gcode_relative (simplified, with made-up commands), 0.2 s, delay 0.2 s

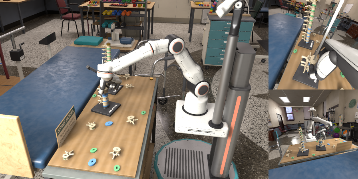R 654 110 145, 33 -15 -93, -28 -96 5, 26, tips 23 34 155, 24 98 156, 9 64 90, -14 60 80, -31 59 72. Base. Camera 225 1431 903, 15 -87 -48, -98 -18 0

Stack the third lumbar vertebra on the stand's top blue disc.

G91 G1 X0.2 Y0.0 Z-3.0 A0.0 B0.0 C0.0 S25.0
M100 (thumb) -0.7 -4.6 1.2
M100 (index) -0.3 4.5 0.5
